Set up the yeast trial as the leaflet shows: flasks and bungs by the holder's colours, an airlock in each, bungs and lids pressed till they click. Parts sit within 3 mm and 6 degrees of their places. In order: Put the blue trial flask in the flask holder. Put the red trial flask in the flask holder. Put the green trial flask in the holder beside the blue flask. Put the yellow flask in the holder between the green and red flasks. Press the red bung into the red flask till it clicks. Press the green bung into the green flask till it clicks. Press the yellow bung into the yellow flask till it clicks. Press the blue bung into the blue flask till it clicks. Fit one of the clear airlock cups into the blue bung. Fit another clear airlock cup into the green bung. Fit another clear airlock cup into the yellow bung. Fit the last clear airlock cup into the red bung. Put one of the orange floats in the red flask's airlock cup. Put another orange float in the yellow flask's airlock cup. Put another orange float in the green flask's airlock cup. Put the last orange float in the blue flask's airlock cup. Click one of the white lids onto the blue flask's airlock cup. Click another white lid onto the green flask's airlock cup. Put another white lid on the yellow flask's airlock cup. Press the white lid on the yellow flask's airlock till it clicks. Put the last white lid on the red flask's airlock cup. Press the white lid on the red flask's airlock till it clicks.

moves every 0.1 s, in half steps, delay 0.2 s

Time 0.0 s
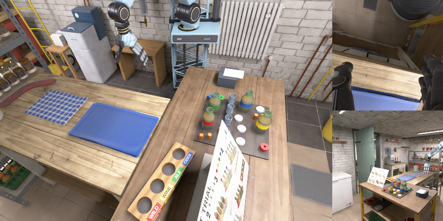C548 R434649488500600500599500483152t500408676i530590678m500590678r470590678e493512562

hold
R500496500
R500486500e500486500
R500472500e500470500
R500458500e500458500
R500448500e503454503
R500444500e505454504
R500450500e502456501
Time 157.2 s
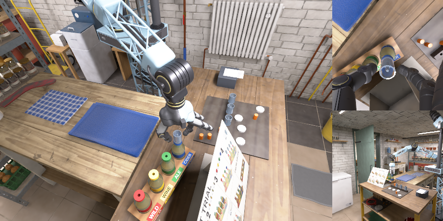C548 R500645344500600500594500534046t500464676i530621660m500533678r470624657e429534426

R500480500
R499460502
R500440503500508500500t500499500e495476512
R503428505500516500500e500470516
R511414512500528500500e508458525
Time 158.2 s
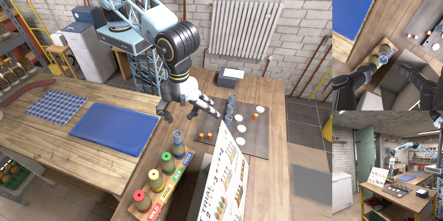C548 R505618350500600500600500506049t500463676i530623659m500535678r470625657e432519436

R570482571500540500500
R572500570500540500500
R573524566502538501500
R571540556500538500500
R570558544501540498500
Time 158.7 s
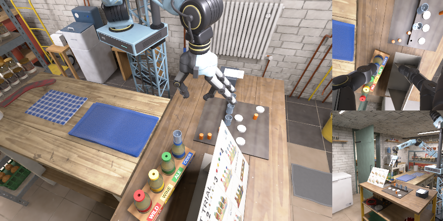C548 R523612368500600499595500469049t500463676i530623659m500535678r470625657e443510445

R566568536501540498500
R562576527500538500500
R561580521498538499500
R560582520498540499500e553544488
R557582517498540499500
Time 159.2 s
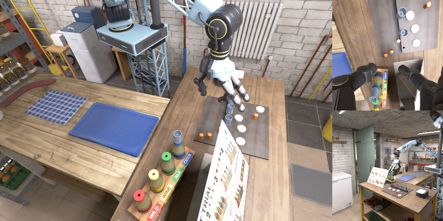C548 R540629377499600500578501438049t500463676i530623659m500535678r470625657e458517444

R558582516498538499500
R558582516498538499500
R558578516498538499500
R551572515498534499500
R536556510498524499500
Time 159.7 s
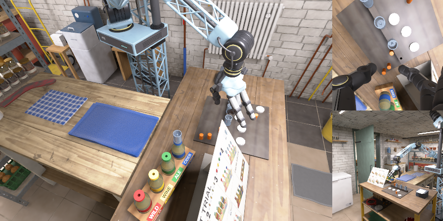C548 R555651382500600500551500414049t500463676i530623659m500535678r470625657e474530443

R522538508498516499500
R509518505
hold
R497498500
hold
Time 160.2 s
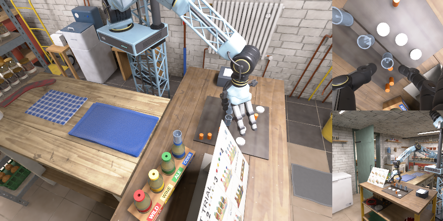C548 R563662384500600500536500407049t500463676i530623659m500535678r470625657e480536443

hold
hold
R497512500
R497526500
R496536502
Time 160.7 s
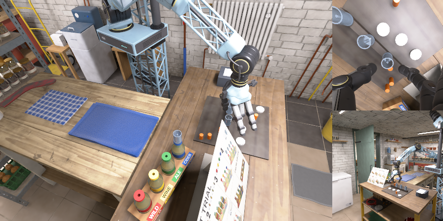C548 R563662384500600500536500407049t500463676i530623659m500535678r470625657e480537443

R499536502
R499532502
R500526500
R499516502
hold
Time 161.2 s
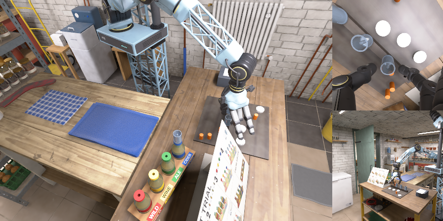C548 R562671384500600500536500407049t500463676i530623659m500535678r470625657e482541441

hold
Rt500501500m500498500
Rt500505500m500495500
Rt500508500m500492500
Rt500511500m500490500
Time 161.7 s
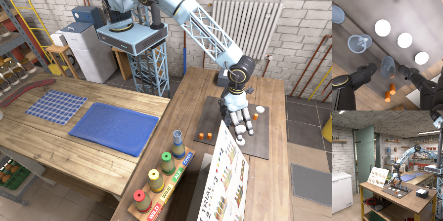C548 R562672384500600500536500407046t500464676i530623659m500534678r470625657e482542441

Rt500501500m500498500
Rt500506499i500499500m500491498r500496503
Rt500502499i500502498m500497499r500499500
Rt500508498i500499500m500488497r500496503
Rt500513496i500498501m500482494r500494505
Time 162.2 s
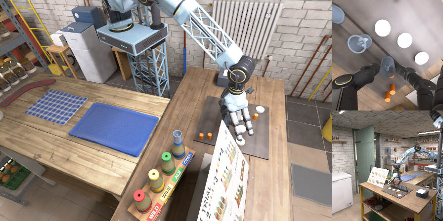C548 R562672384500600500536500407030t500471675i530620661m500525677r470622659e482542441

Rt500514496i500494505m500479493r500493506
Rt500514496i500494504r500492506
Ri500496503m500479493r500492506
Ri500496502r500492505
Ri500494504r500492505
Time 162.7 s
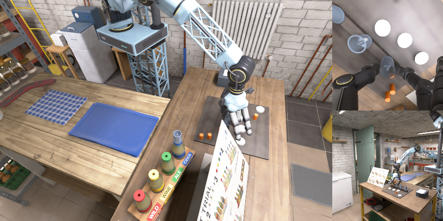C548 R562672384500600500536500407027t500473675i530611668m500524677r470613666e482542441

Ri500495503m500479492r500492505
R500496500i500494504r500492505
R500480500r500492505
R500460500r500492504
R497438500
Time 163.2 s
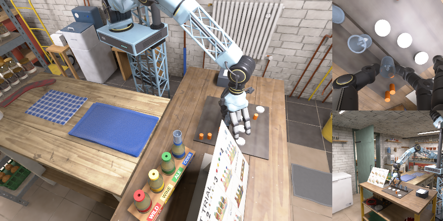C548 R562671384500600500536500407027t500473675i530604673m500524678r470602673e481541441

R495422496i500501499r500496502
R491406487
R484396476
R476392466502502501500i500498501r500499500
R470394461
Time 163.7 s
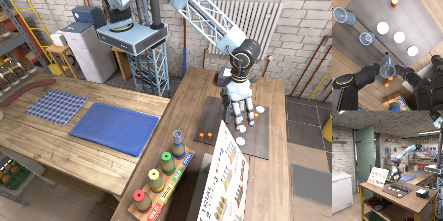C548 R560650381500600499536499407027t500473675i530604673m500524678r470596676e477530445

R464398453e466476497
R457406449i500497501
R448414444
R440422441500502500500
R430434437i500496501
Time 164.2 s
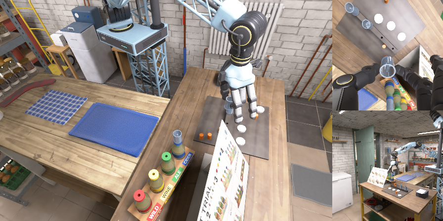C548 R550625369500600500536500407027t500473675i530599674m500524678r470595676e468523444

R421448435
R414464434502502501500i500496502
R409480434
R403496435
R402510436500502500500
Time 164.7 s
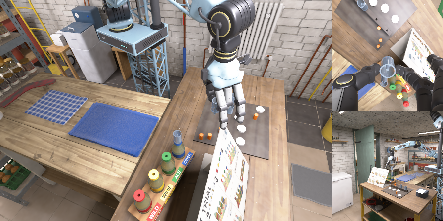C548 R530613352500600500534500406027t500473675i530595676m500524678r470595676e458523440

R403524440
R405534445
R405542447
R407546452e451526474
R413552457
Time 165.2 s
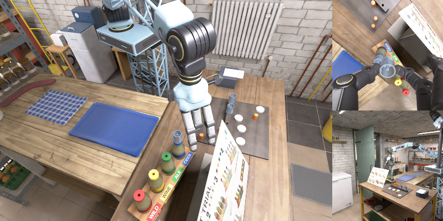C548 R505619336500600501533501406027t500473675i530595677m500524678r470595676e447527433

R422552462
R446546474
R468534485
R485516495
R494506500
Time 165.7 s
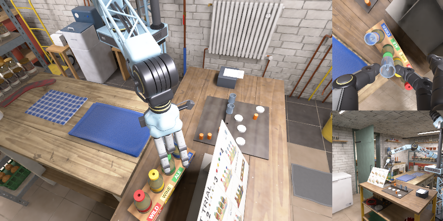C548 R489631327500600501533501406027t500473675i530595677m500524678r470595676e438534428

hold
hold
R499510502497500500500
R497522500497500497500
R496526502497500497500
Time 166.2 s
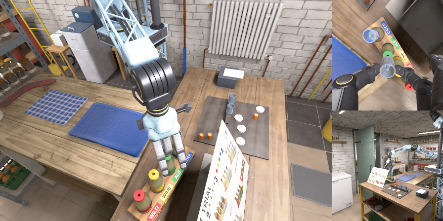C548 R488633327500600500533500406027t500473675i530595677m500524678r470595676e438534428

R497522500
R499518502
R500518500
R499522502
R499524502
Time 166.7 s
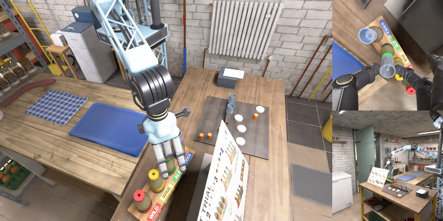C548 R487639327501600499533498406027t500473675i530595677m500524678r470595676e437535427

R499524502
R500522500
R500514500
hold
hold
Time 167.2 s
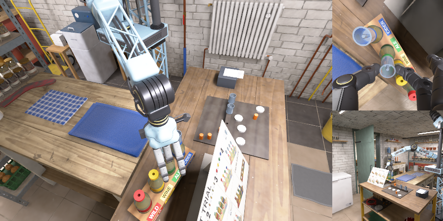C548 R488645327501600499533498406027t500473675i530594677m500524677r470595676e437538426

R499500502
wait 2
Rt500507498m500489497
Rt500501500m500499500
Rt500499500m500501500
Rt500499500
Rt500499500m500500499
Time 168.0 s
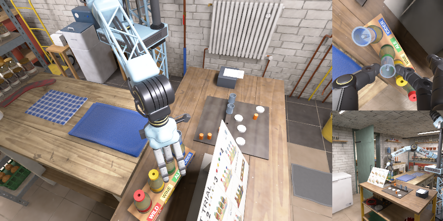C548 R487645327501600498533498406031t500471676i530594677m500526678r470595676e437537426

Rt500499500m500501500
Rt500495500i500502499m500505500r500502499
Rt500491500i500516492m500508500r500515492
Rt500493500i500522487r500517491
Rt500496500i500522486m500504500r500516490
Ri500515488r500515489
Ri500510492r500513490
Rr500509493
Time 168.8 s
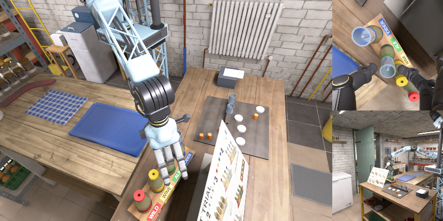C548 R487645327501600498533498406046t500464676i530617664m500534678r470612667e437537426

Ri500505496r500505496
Rr500503498
hold
Ri500502498
R499490502t500499500m500501500
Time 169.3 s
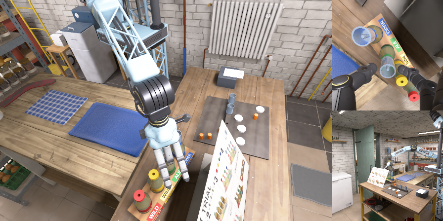C548 R487645327501600498533498406046t500464676i530623659m500534678r470625657e437537426

R499472502
R502456510
R510448525i500503497
R523450549
R537458577
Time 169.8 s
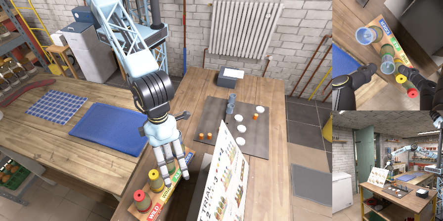C548 R488639328501600498533498406048t500463676i530623659m500534678r470625657e437532429

R544468596
R547478604500496503500e508430549
R549488603500494506500
R553498601500492506500
R555508598500492506500
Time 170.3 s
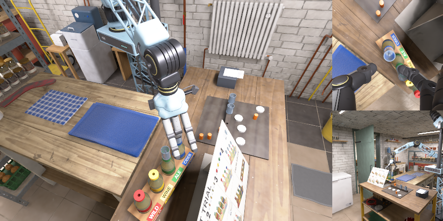C548 R498631350500600497535497406048t500463676i530622659m500535678r470625657e439514441

R558518595500494506500
R563528589499494504500
R570536581500494503500
R573542574500494503500
R579546565499494504500
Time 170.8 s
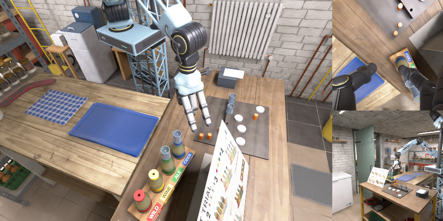C548 R513635374496600496541498409048t500463676i530622659m500535678r470625657e449507450

R584550559499492504500
R589550553499492504500
R590548546499494504500
R594546541499494504500e571546498
R598542540497492503500e571548500
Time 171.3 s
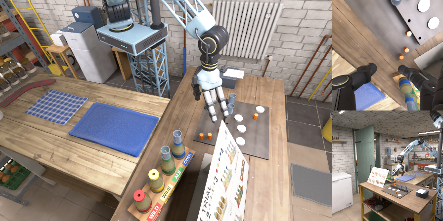C548 R534647390492600495546499411048t500463676i530622659m500535678r470625657e466514451

R599540538497492503500e574550506
R599534535496494505500e576552510
R596530533496494505500e575554512
R578526525497494503500e560546513
R552522516
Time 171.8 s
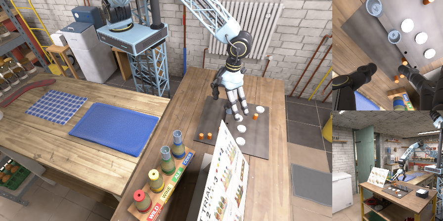C548 R560658400488599493551500414048t500463676i530622659m500535678r470625657e485527453

R528514508
hold
hold
hold
R499512502
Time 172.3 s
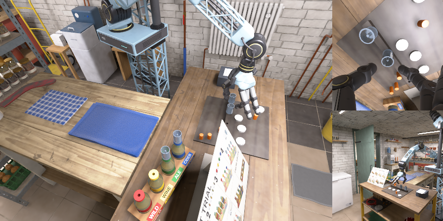C548 R570662403487599492553500415048t500463676i530622659m500535678r470625657e491533454

R500526503
R500536503
R500536503
R499534502
R499528502
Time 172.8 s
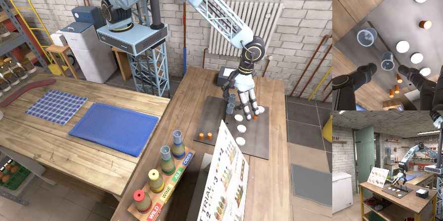C548 R570667403487599492553500415048t500463676i530622659m500535678r470625657e493536453

hold
R499504502
hold
Rt500503500i500502498m500497500
Rt500507500m500494500
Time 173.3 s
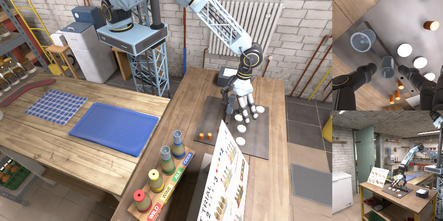C548 R570672403487599492553500415048t500463676i530622659m500535678r470625657e494538453

Rt500510500m500491500
Rt500511500i500503497m500489500
Rt500503499i500502498m500495499r500499500
Rt500499500i500503497m500501500r500500499
Rt500505499i500502498m500492498r500499500
Rt500511497i500499501m500484495r500495505
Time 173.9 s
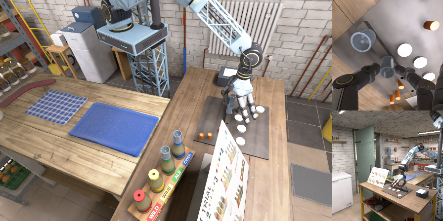C548 R570672403487599492553500415031t500472676i530621661m500526678r470623658e494538452

Rt500515495i500495504m500478492r500494505
Ri500493505r500492506
Rt500514495i500492506m500479492r500491507
Ri500492505r500493505
Ri500492505r500497502
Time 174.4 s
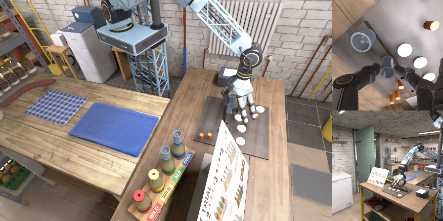C548 R570672403487599492553500415028t500474675i530614666m500525677r470614666e494538452

Ri500493504
Ri500493504r500501499
R498490499i500493504
R498472499
R493452496i500495502
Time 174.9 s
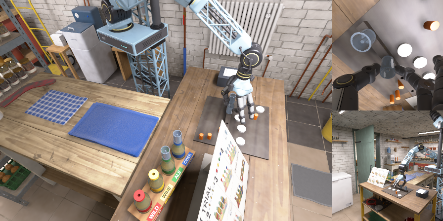C548 R570672403487599492553500415027t500474675i530603672m500525677r470604673e494538453

R482438493
R460432482
R437432469i500497501
R416436459
R409442458
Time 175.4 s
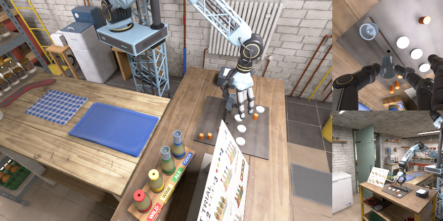C548 R564659400488599492553499415027t500474675i530597675m500525677r470603674e486526454

R408446457
R406450456
R404456455
R402460455e431468491
R401462452
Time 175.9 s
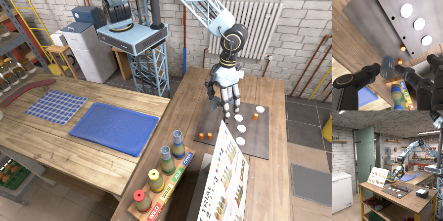C548 R541645389488599492553499415027t500474675i530595676m500525677r470603674e468513453

R401464449
R404470446
R404472443
R403476440502498501500
R406476437
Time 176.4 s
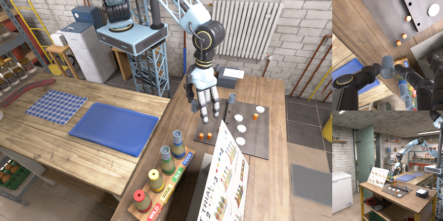C548 R516636376488599492553499415027t500474675i530595676m500525677r470603674e452507451

R410480433
R414482426
R418488421
R423490415
R432494410
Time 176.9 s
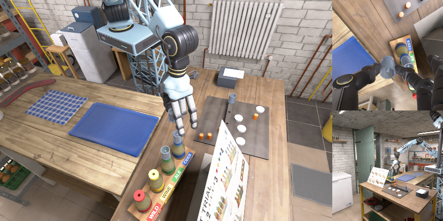C548 R492630357487599492554500416027t500474675i530595676m500525677r470602674e440509445

R442494402
R454498397
R467502392
R480504395
R493506407
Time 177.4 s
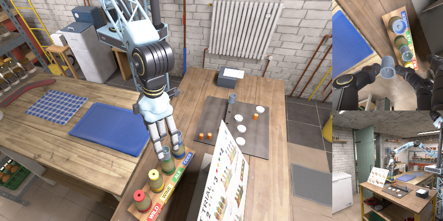C548 R477629333487599493554501416027t500474675i530595676m500525677r470602674e436524433

R504508419
R510510443
R510514464
R504508483
R502502494
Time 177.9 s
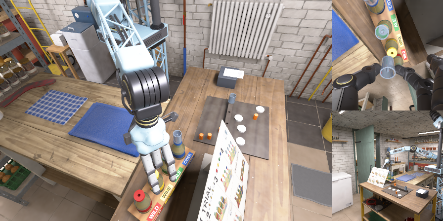C548 R476631312487599493553501416027t500474675i530595676m500525677r470602674e443547423

R502498501497500500500
hold
hold
R500512500498500499500
R502522501497500497500
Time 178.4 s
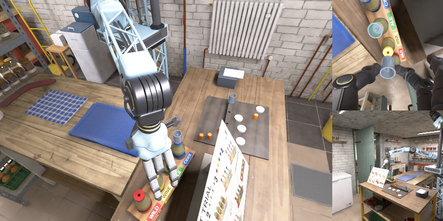C548 R477632310487599492553500415027t500474675i530595676m500525677r470602674e443548423

R500526503
R500520503
R499518502
R499518502
R499522502
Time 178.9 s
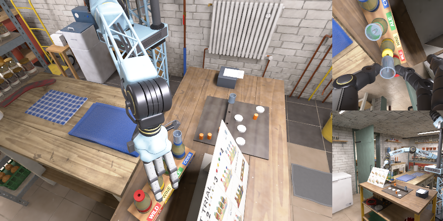C548 R477637311488599491553498416027t500474675i530595676m500525677r470602674e442548423

R499526502
R500526500
R500522500
R500512503
hold
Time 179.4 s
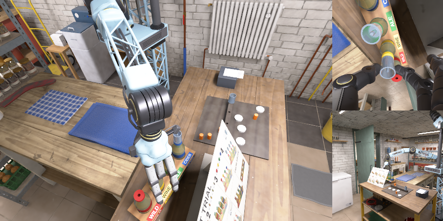C548 R477644310488599491553499416027t500474675i530595676m500525677r470602674e442550422

hold
hold
R500500500t500510497m500484495r500504497
Rt500503499m500494498r500502499
Rt500499500m500501500r500501500
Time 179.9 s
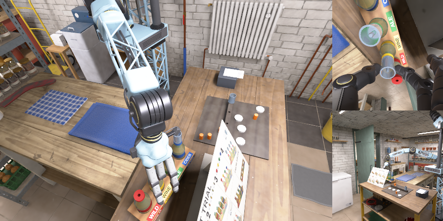C548 R477645311488599491553498416027t500474675i530595676m500525677r470602674e442550422

hold
Rt500499500
Rt500499500m500501500r500499500
Rt500497500i500505497m500503500r500504498
Rt500492500i500513493m500507500r500510493
